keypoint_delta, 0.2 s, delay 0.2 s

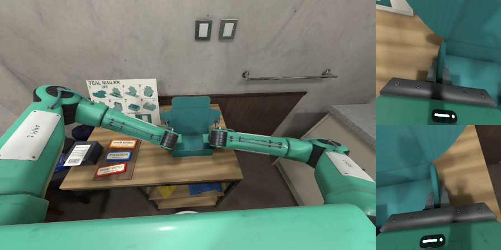R 129 615 451, -3 80 61, 100 0 5, 9. L -90 613 444, -3 80 60, 100 1 5, 9. Base. Camera 646, 0 74 67, 100 0 0

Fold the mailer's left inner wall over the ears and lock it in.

R500522497503495505494496504 L500520498496497505505497505 B500500500
